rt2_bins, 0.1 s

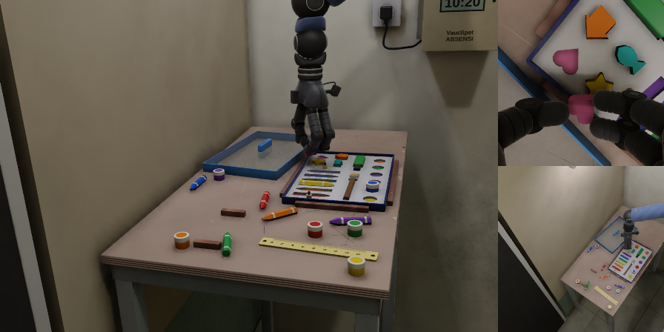R 702 -617 45, 2 2 -100, -62 79 0, 20, tips 0 -23 159, 15 20 160, -15 20 160. Base. Camera 464 622 437, 29 -90 -32, -96 -29 -5

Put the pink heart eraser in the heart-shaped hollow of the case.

0 123 119 125 128 128 130 246 128 128 128 128 128 128 128 128 128 128 128 128
